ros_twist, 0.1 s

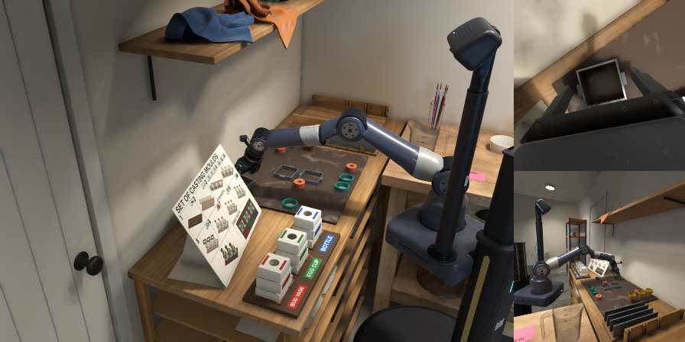R 686 425 51, 45 12 -88, 25 -97 0, 110. Base. Camera -743 1324 1050, 72 -49 -50, -57 -82 -1

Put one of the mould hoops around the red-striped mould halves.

twist: {linear: {x: -0.009, y: -0.002, z: -0.066}, angular: {x: 0.00, y: 0.00, z: 0.00}}
gripper: {position: 0.110}
cmd_vel: {linear: {x: 0.000, y: 0.000}, angular: {z: 0.00}}
